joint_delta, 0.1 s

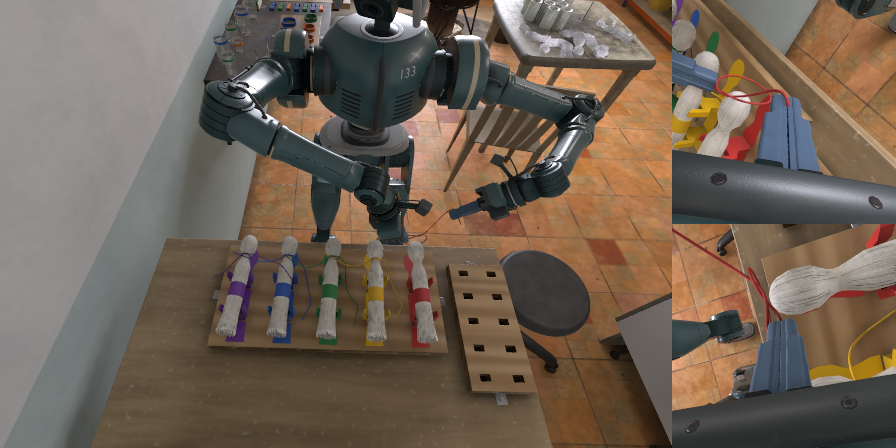R joints 109 16 -115 102 -66 41 -12, 410 72 95, -1 46 -89, 100 -6 -4, 0. L joints 31 76 -33 122 -61 68 -130, 349 204 113, -3 -74 -67, -33 64 -69, 0. Torso joints 398. Base. Camera 838 -95 771, -56 1 -83, -2 100 2

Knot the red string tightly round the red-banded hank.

R471491517428525534438500 L557437473434472546507500 T501
